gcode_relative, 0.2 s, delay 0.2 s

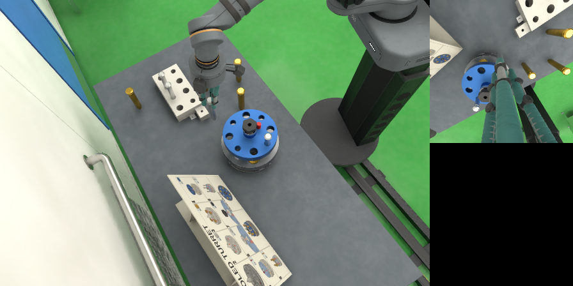R 695 109 265, 9 -1 -100, 42 -91 5, 24. Base. Camera 729 669 1122, -1 -43 -90, -96 25 -11

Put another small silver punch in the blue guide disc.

G91 G1 X-15.1 Y41.7 Z7.9 A0.0 B0.0 C0.0 S15.6
